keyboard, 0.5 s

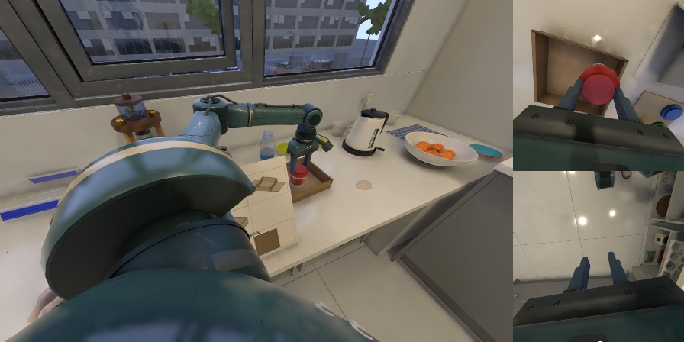R 416 356 -109, 1 100 0, -50 0 87, 34. L 168 421 523, 0 100 -1, -87 0 -50, 57. Base. Head 60 40. Camera 562, 0 64 77, 100 0 0

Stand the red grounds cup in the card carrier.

L> d1 f47 x6
